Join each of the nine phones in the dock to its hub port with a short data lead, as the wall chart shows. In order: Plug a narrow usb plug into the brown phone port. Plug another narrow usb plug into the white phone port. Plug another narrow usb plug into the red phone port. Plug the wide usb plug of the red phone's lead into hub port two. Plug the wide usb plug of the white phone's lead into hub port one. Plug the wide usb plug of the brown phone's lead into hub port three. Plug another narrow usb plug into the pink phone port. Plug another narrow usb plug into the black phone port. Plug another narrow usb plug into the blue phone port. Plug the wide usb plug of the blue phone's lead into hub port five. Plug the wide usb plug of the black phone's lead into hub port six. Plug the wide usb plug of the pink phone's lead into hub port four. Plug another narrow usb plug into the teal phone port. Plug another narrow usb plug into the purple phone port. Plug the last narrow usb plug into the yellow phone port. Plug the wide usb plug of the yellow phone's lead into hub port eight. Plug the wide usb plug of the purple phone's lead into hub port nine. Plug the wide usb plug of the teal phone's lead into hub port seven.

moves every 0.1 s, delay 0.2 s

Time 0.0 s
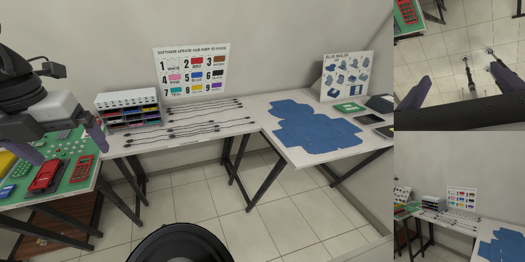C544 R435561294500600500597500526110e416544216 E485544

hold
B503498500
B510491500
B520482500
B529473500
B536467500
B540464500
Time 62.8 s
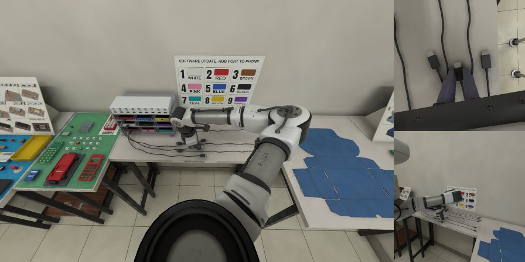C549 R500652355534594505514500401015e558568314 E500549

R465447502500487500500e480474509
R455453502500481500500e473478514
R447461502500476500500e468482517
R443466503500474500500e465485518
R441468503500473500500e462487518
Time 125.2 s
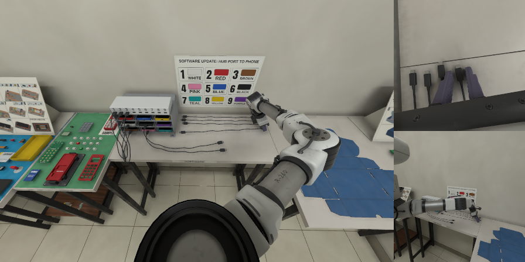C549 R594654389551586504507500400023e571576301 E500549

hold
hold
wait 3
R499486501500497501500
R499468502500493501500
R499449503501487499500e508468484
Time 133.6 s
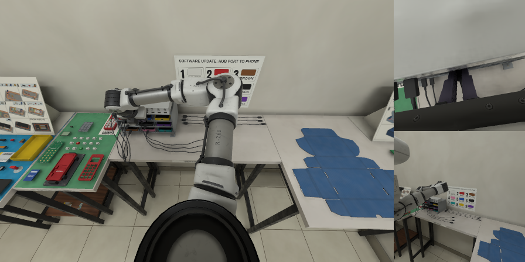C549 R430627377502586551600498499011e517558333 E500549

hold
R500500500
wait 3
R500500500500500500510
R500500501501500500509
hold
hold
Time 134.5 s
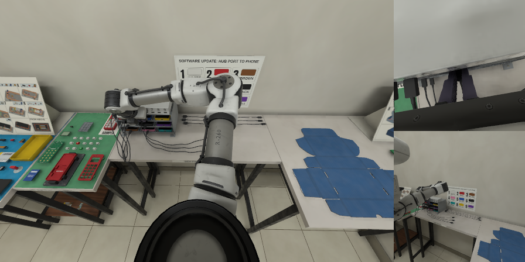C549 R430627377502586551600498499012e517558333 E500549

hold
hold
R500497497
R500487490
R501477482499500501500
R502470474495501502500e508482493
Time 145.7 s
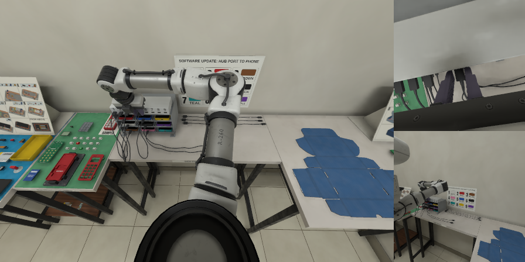C549 R430615376502593536600498499021e518556333 E500549

R501470480504500501500e506481493
R507471477506502501509e513478490
R528480480506506501500e528490488
R550491487505511501500e543506487
R563500494503514500500
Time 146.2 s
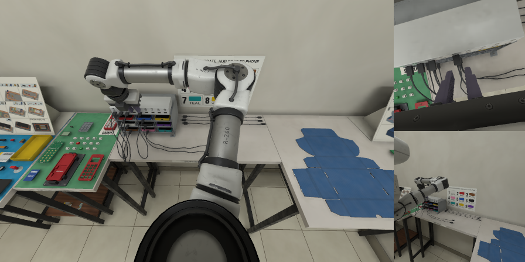C549 R433603368501591541600500497021e521549330 E500549

R567505498502515500500
R567508499501515500500e549504474
R567510499500516500500e546503471
R567513499499519500500e540504471
R565518499498523500500e534508474
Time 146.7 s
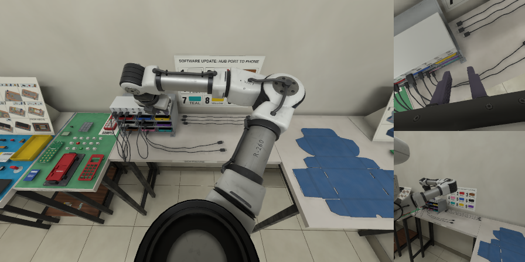C549 R465603365511589545596502473030e545552320 E500549

R560523499498528501500e525504478
R556527500497531502500e520503481
R553530500496532503500e517508485
R549531499496531503500e517515487
R546531499497530503500e515516488
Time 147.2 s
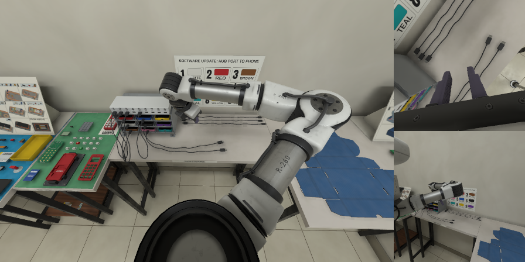C549 R497614365527591532573502432030e562554307 E500549

R544531499498528503500
R538530499499522503500
R531530500499516502500
R526529501500510501500
R522528500500506501500e508512491
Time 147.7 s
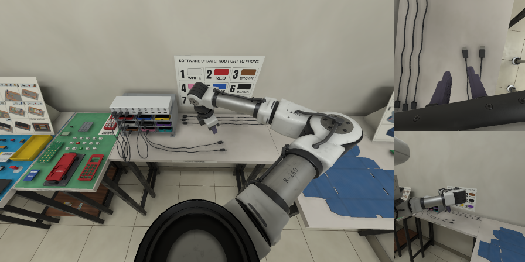C549 R519631364532594513533502406030e570563300 E500549

R517522500
R510516500
R505508501
hold
R500500500
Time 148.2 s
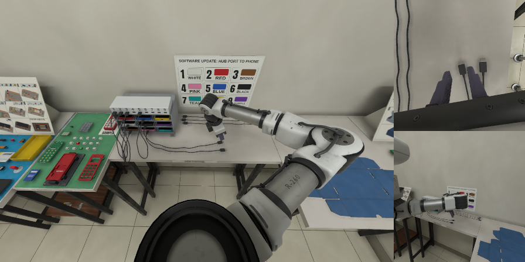C549 R528642364532594511526502403030e574570296 E500549

hold
R500502499
R500511499499500499500
R500520498498500499500
R499522498
R500519499499500500500
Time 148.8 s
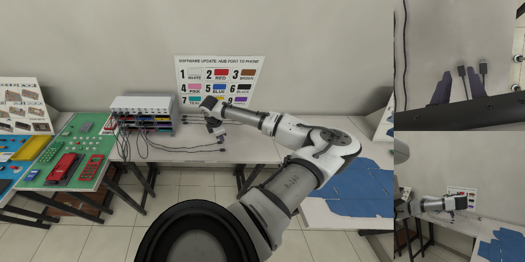C549 R529646364533594510526501403030e574571296 E500549

R500516499e498506503
R500514499
R500508500
R500503500500500500470
hold
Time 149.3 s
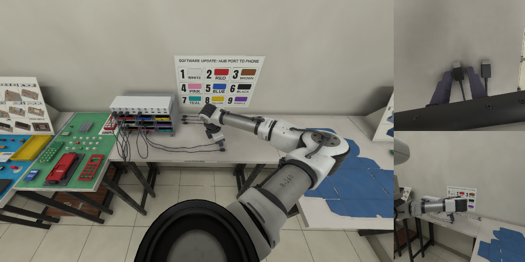C549 R529654363533594509526500403030e573576298 E500549

hold
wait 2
R500502501
hold
hold
R498487501
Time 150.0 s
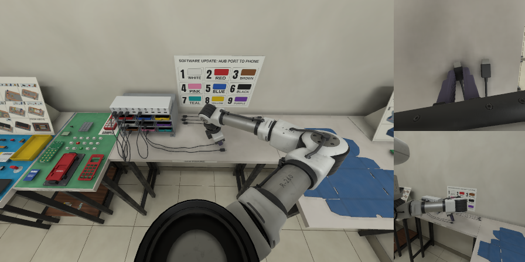C549 R528654363533594509526500403015e573576298 E500549

R494471501500499500500
R486454501500497500500e496475503
R477447500500494500500e493471506
R466447500500488500500e489472510
R457453499500483500500e485476514
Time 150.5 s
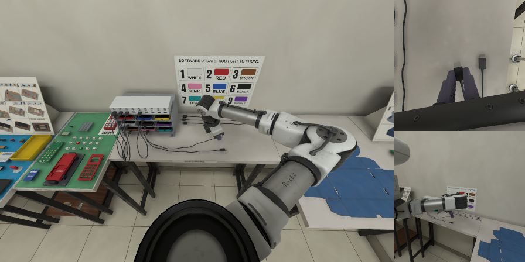C549 R524641364533594510529500404015e572571298 E500549

R449459499500479500500e481479518
R445464499500477500500e477482521
R443468499499476500500e474484523
R441469499500475500500e473486523
R440471500500474500500e471487523
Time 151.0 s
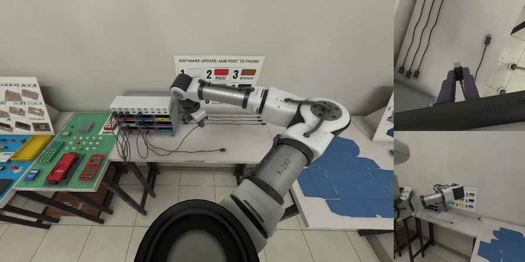C549 R500618363528594520559500420015e564558306 E500549

R439473500500474500500e469489523
R437478501500473500500e465493524
R435485502500473500500e461496525
R436494504500473500500e462500523
R440501506501474500500e463504521
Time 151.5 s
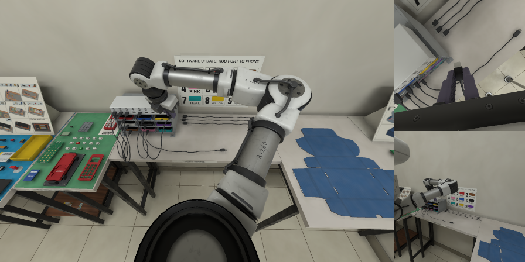C549 R468604363516594530590499456015e548552318 E500549

R449508507501477500500e468509518
R459512507500482501500e474510514
R472517509500488501500
R484520511501493500500
R493520511501496500500
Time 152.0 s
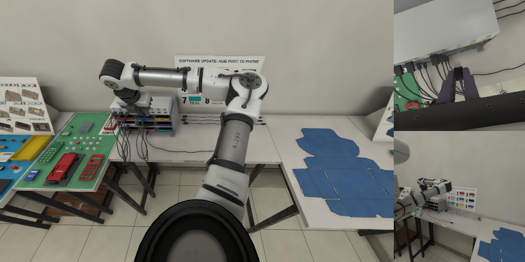C549 R441607366503594534600498494015e529554329 E500549

R498516509
R500510505
hold
hold
hold
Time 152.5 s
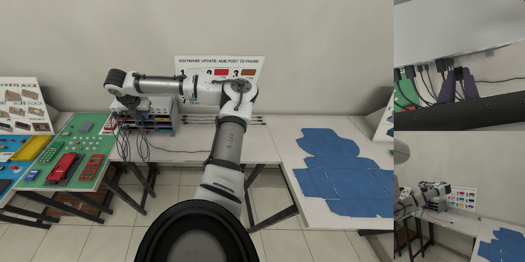C549 R438615370502594535600498500015e526559331 E500549

R500499501
R500499502
R500499504
R500500504
R500500504
R500500504
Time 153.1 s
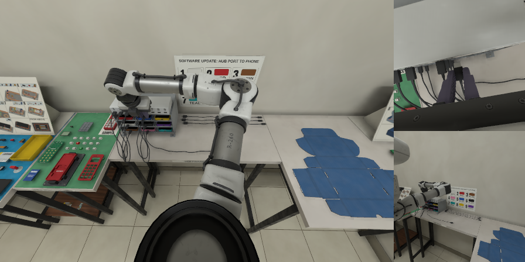C549 R438615371502594535600498499015e526560331 E500549

R500500505
R500500504
R500500504
R500500504
R500500505e498497500
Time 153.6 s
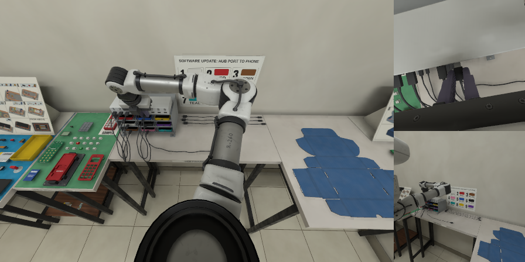C549 R438615373502594535600498499015e526560332 E500549

R500500506
R500500507
R500500509
R500500509
R500500510
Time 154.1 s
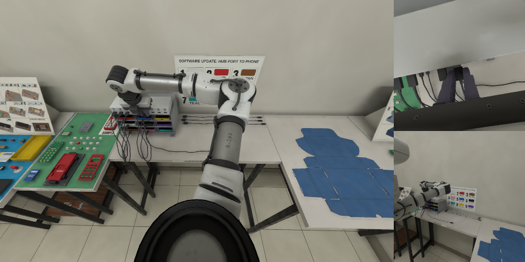C549 R438615375502594534600498500015e525560332 E500549

R500500509
R500500509
R500500511
R500500513
R500501501502500501500
